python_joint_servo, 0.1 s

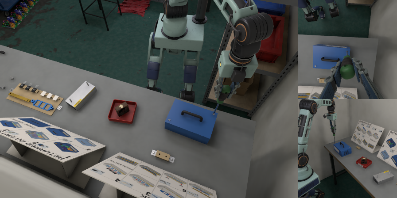R joints -14 28 16 73 -7 80 23, 528 228 252, 0 1 -100, -11 99 1, 30. Torso joints 279. Base. Camera 976 63 875, -52 -14 -84, -18 98 -5
arm.servo_j([-0.245, 0.487, 0.278, 1.270, -0.125, 1.396, 0.404])
arm.gripper.move(0.030)
torso.move(0.279)
base.move(0.000, 0.000, 0.000)

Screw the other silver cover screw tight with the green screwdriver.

arm.servo_j([-0.189, 0.495, 0.370, 1.273, -0.170, 1.399, -0.061])
arm.gripper.move(0.000)
